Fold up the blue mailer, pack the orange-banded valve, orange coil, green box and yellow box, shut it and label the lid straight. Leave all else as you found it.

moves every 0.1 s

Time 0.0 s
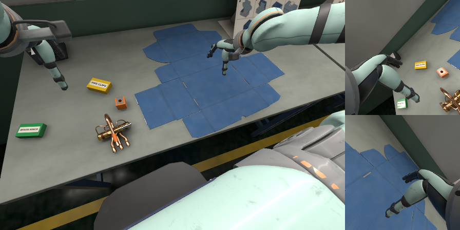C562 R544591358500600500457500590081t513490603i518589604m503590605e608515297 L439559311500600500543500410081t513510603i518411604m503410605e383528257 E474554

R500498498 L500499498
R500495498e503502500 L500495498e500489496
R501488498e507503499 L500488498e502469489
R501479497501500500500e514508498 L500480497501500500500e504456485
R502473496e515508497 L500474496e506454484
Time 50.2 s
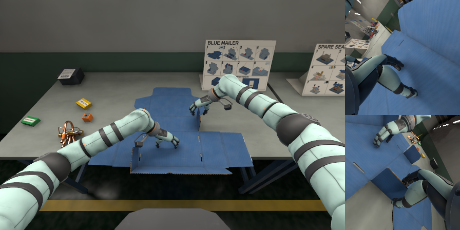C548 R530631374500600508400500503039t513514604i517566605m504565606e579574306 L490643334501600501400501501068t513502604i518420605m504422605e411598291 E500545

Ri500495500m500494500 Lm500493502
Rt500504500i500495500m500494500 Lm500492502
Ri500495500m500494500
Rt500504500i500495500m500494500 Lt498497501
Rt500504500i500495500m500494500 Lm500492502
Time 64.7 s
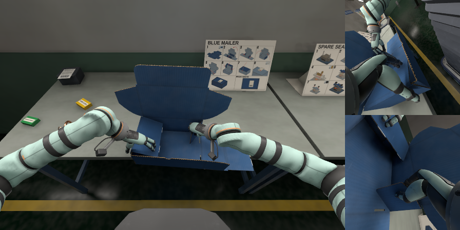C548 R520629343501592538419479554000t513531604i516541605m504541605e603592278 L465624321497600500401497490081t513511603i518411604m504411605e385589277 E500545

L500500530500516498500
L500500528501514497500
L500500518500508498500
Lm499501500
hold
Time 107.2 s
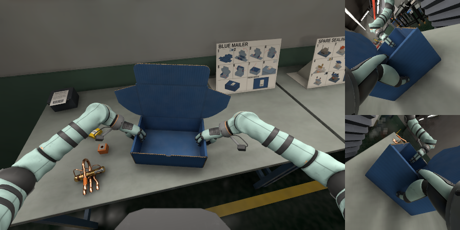C548 R530636332483598503402483508004t512534603i517550605m504551605e606591276 L459636337517599499402517506004t513468604i517452605m504451605e393596279 E500545

hold
R500499500t501508497i500493498m500497499 L500499500t501488496i500508497m500504498
R500498500t500502500i500498500m500499500 L500498500t500497499i500502499m500501499
Rt500499500i500501500m500501500 Lt500501500i500499500m500499500
R500498499t500499500i500501500m500502500 L500497499t500502500i500499500m500499500
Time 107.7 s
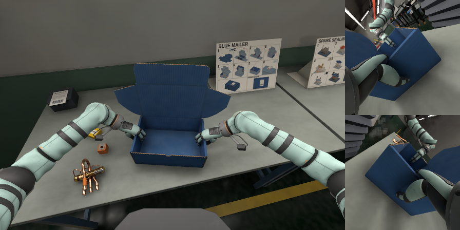C548 R530635331483599503402483508007t512532603i518551605m504552605e607591275 L459635337517599499402517506007t513469604i517450606m504450605e393595278 E500545

R500496498t500499500i500502500m500502500 L500496498t500502500i500498500m500498500
R500493499500500499500t500498500i500503500m500503500 L501493499500500501500t500502500i500498500m500498500
R499484499499499494500t500492500i500507500m500507500 L502483499501500506500t500507500i500493500m500493500
R497473499499499488500t500485501i500513500m500512500 L502472499501501511500t500512500i500489500m500488500
R497461499499499489500t501480501i500517500m500515500 L502461499500501510500t500516500i500485500m500486500
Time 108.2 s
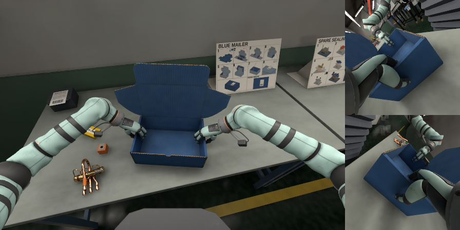C548 R529629331492600502401492508021t512525604i518559605m503559605e607585280 L459628337508600500401508506020t513476604i517443606m504443605e391590282 E500545

R500453499499500494500t501478501i500518500m500517500 L500456498500500506500t500513500
R512457494499502497500t501482500i500514500m500515500 L492460491500497504500
R526466488499505498500t500488500m500509500 L482468482499494502500
R538478484499508499500 L472481474499491501500
R545489482499510500500 L466494469500489500500
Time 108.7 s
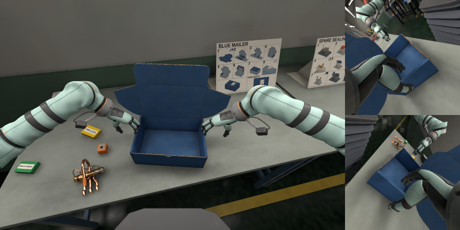C548 R539609327499600501401499515064t513501605i518578606m503578605e617569277 L452611330500600500400500498044t512489604i517432606m504433605e380577279 E500545

R548494481500511500500m500501500 L463499468500488499500
R548494482500510500500 L462500468499488500500e472487452
R545495484499509500500 L462500469499488500500
R538496486499508500500 L462501469499488500500
R522497491500505499500 L462502469499488500500
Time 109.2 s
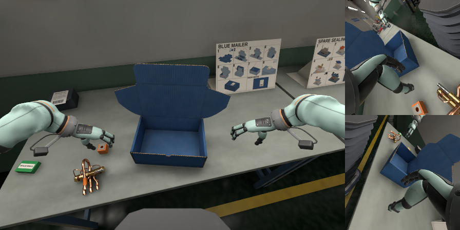C548 R563607319499600501406499533066t512500605i518578606m503579605e629555255 L431611314501600501403501475044t512489604i517432606m504433605e365568252 E500545

L462503469499488500500e488471449
L466505472499489500500e493478452
R500499500 L472507477499491500500
L483504487500495501500
R501499499 L494501495500498501500
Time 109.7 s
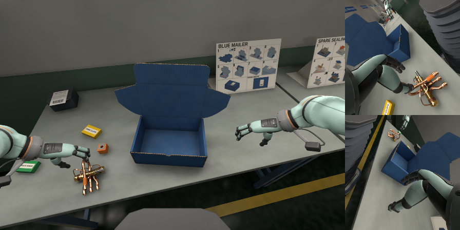C548 R565606319500600501406500534066t512500605i518578606m503579605e630553254 L416613301501600500409501458044t512489604i517432606m504433605e361558230 E500545

hold
hold
hold
hold
L499499498
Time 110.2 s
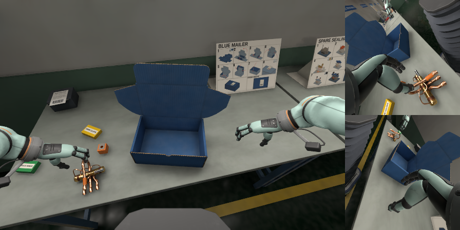C548 R565606318500600501406500534066t512500605i518578606m503579605e630553254 L416613301501600500409500458044t512489604i517432606m504433605e361558230 E500545

R500498498 L499499497
hold
L500498498
hold
hold
L499511498500502500500t500496500i500503500m500504500
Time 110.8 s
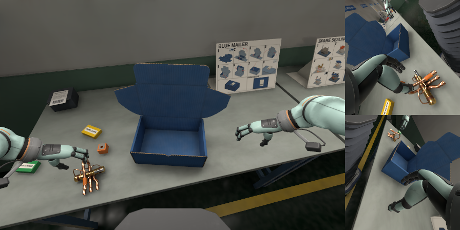C548 R565606318500600501406500534066t512500605i518578606m503579605e630553254 L415613301501600500409500458044t512489604i517432606m504433605e361558229 E500545

L498523496500504500500t500495500i500505500m500505500
L499527496500503500500t500498500i500501500m500501500
L499527497500502500500t501491499i500506499m500502499
L499524497500502500500t500499500i500502500m500501500
L500520498t500495499i500506499m500503499
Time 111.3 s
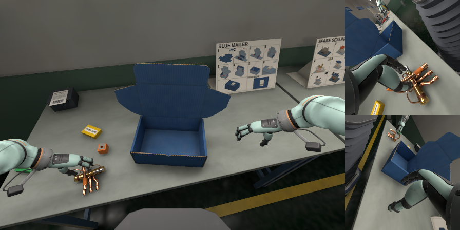C548 R565606318500600501406500534066t512500605i518578606m503579605e630553254 L415628299501600499407501463032t513482604i517438605m504437605e363568229 E500545

L501511499t500502500i500499500m500501500
L501502499
hold
hold
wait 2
Lt500496500i500505500m500504500
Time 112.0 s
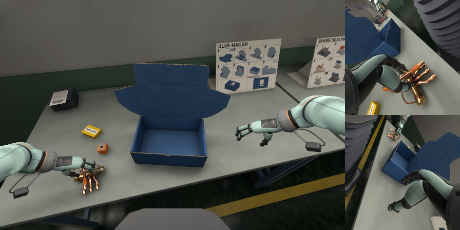C548 R565606318500600501406500534066t512500605i518578606m503579605e630553254 L415631299501600499407500463033t513483604i517437605m504438605e363570229 E500545

hold
Li500505500m500504500
Lt500497500i500505500m500504500
Lt500497500i500505500m500504500
Li500505500m500504500
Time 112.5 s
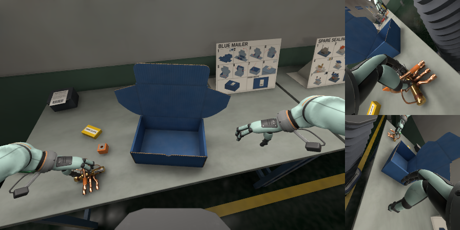C548 R565606318500600501406500534066t512500605i518578606m503579605e630553254 L415631299501600499407500463021t513478604i517445605m504444605e363570229 E500545

Lt500497500i500505500m500504500
Lt500497500i500505500m500504500
Lt500497500i500505500m500504500
Lt499497500i500506500m500504500
Lt499496500i500506499m500504500
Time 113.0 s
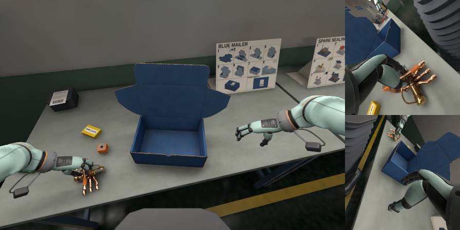C548 R565606318500600501406500534066t512500605i518578606m503579605e630553254 L415631299501600499407500463011t513474604i517452606m504450605e363570229 E500545

Li500500499m500504500
R500498498 Lt500496500m500504500
Lt500501500m500504500
Lm500505500
Lt500499500m499500500
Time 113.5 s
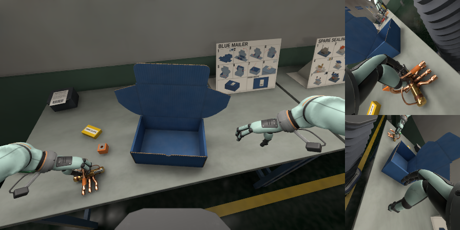C548 R565606318500600501406500534066t512500605i518578606m503579605e630553254 L415631299501600499407500463007t512473604i517451605m504456605e364570229 E500545

Lt501487496i500507498m500502498
Lt503475490i499514494m500506496
R500499499 Lt503474488i499516493m501508496
Lt503478490m500508496
L500488499t503479490i501515493
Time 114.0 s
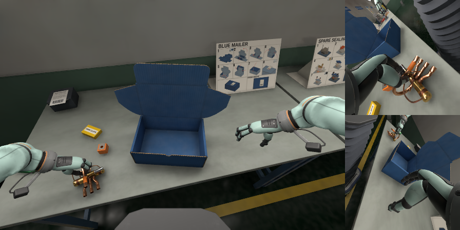C548 R565606318500600501406500534066t512500605i518578606m503579605e630553254 L415631299501600499407501463000t514465602i514455604m503458603e364570229 E500545

L499471499t502478490i502515493
L500457499i502516493m501505498
L501449499t500485493i502515493m501503499
L503448503t500483491i498516492m501504498
L507452512500502500500t500480490i498517491m501506497
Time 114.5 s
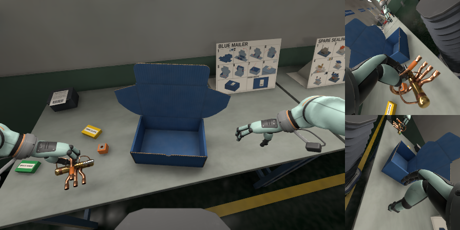C548 R565606318500600501406500534066t512500605i518578606m503579605e630553254 L415607301500600500407500463000t514462602i518456604m503460603e361554230 E500545

L512462522500504500500
L515477529500505500500i498517491m501507497e501486539
Re500501500 L516488533500506499500t500480489m500507496e503513541
L519492538501507499500e507532548
L523494543501507500500
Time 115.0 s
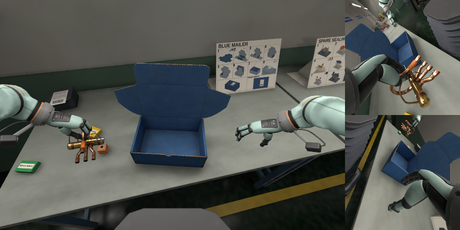C548 R565606318500600501406500534066t512500605i518578606m503579605e630553253 L424598319501600499404501474000t514462602i517456604m503461603e362554251 E500545

L529494543501508500500
L534494540501509500500i499519490m502506497
L542495529501509500500
L549496517501509500500
L552497507501508500500
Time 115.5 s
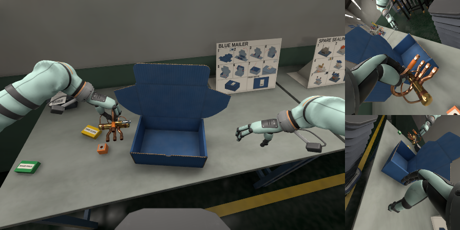C548 R565606318500600501406500534066t512500605i518578606m503579605e630553253 L446596335500600499400500490000t515462602i517456604m505461603e375565279 E500545

L553498500501508500500t498479489i499518491
L554498497501508499500
L553499496501508499500
L547506496501507499500
L540516497500506499500
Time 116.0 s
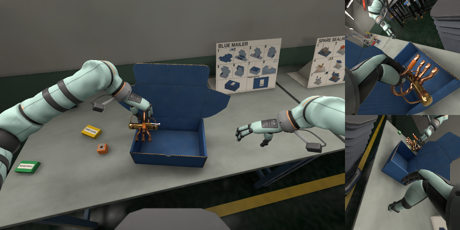C548 R565606318500600501406500534066t512500605i518578606m503579605e630553253 L473598335500600500400500504000t515463602i517456604m505461603e391569295 E500545

L525528497500504499500
L509538498
L500543498e507531489
L498543498
L499538498501500500500
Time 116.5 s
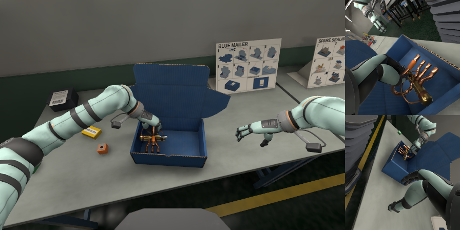C548 R565606318500600501406500534066t512500605i518578606m503579605e630553253 L477620335501600499400501507000t515463602i518456604m505461603e398583293 E500545

L500532498
L500524498t497479488m499505497
L500517498
L500509498i498519489
hold
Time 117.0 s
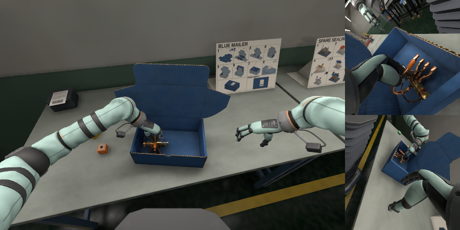C548 R565607318500600501406500534066t512500605i518578606m503579605e630553253 L477631334501600500400501507000t514462602i518457604m503461603e400590290 E500545

L499499499t497480489
L499499499
hold
hold
Lt498488494i498511494m501504498
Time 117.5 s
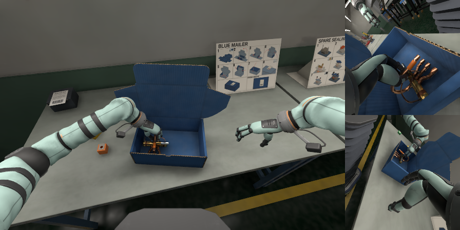C548 R565607318500600501406500534066t512500605i518578606m503579605e630553253 L477631334501600500400501507000t513462602i518457604m503460603e400590290 E500545

Lt500498499i500502499m500501500
Lt500501500i501499500m500499500
Lt500501500i501499500m500498500
Lt500501500i501498500m500498500
Lt500501500i500498500m500497500
